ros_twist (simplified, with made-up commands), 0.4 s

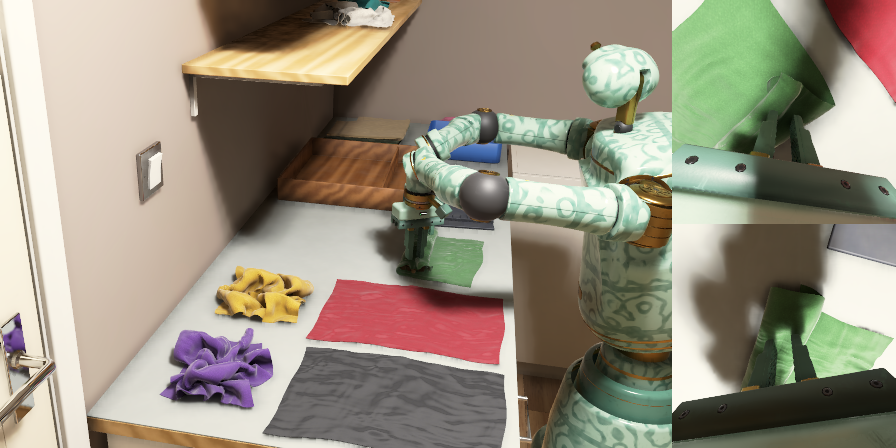R 534 -65 35, 1 -1 -100, -87 -49 0, 20. L 547 67 33, 0 1 -100, 86 51 1, 18. Base. Camera 466 1579 740, 16 -91 -39, -98 -19 3

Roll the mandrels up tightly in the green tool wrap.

right_twist: {linear: {x: 0.000, y: 0.000, z: -0.005}, angular: {x: 0.00, y: 0.00, z: 0.00}}
right_gripper: {position: 0.020}
left_twist: {linear: {x: 0.000, y: 0.000, z: 0.000}, angular: {x: 0.00, y: 0.00, z: 0.00}}
left_gripper: {position: 0.018}
cmd_vel: {linear: {x: 0.000, y: 0.000}, angular: {z: 0.000}}
